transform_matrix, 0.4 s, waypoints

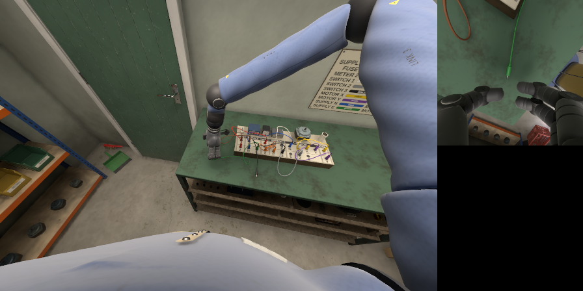R 586 147 89, -6 11 -99, -89 -45 1, 21, tips 0 -22 158, 15 21 160, -15 21 160. Base. Camera 131 12 755, 60 12 -79, 19 -98 0
matrix: 0.449 -0.892 -0.062 0.586 -0.885 -0.453 0.108 0.147 -0.125 0.006 -0.992 0.089; gripper: 0.021; thumb: 0.000 -0.022 0.158; index: 0.015 0.021 0.160; middle: -0.015 0.021 0.160
base: 0.000 0.000 0.000

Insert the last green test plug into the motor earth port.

matrix: 0.342 -0.938 -0.053 0.604 -0.931 -0.346 0.116 0.121 -0.128 0.010 -0.992 0.013; thumb: 0.000 -0.023 0.158; middle: -0.015 0.021 0.161
